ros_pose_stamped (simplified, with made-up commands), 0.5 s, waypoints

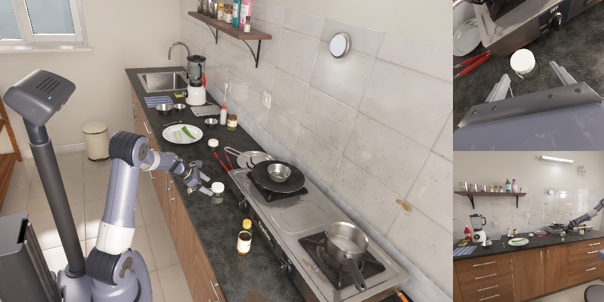R 499 302 99, 75 -12 -65, -20 -98 -6, 86. Base. Camera 115 -659 931, 37 77 -53, 92 -39 8
pose: {position: {x: 0.4990, y: 0.3020, z: 0.0994}, orientation: {x: 0.903, y: -0.105, z: 0.417, w: 0.018}}
gripper: {position: 0.0858}
base: {forward: 0.0000, left: 0.0000, turn_left: 0.000}

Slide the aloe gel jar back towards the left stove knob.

pose: {position: {x: 0.5474, y: 0.3052, z: 0.0344}, orientation: {x: 0.923, y: -0.053, z: 0.381, w: 0.022}}
gripper: {position: 0.0638}
base: {forward: 0.0000, left: -0.0003, turn_left: 0.000}
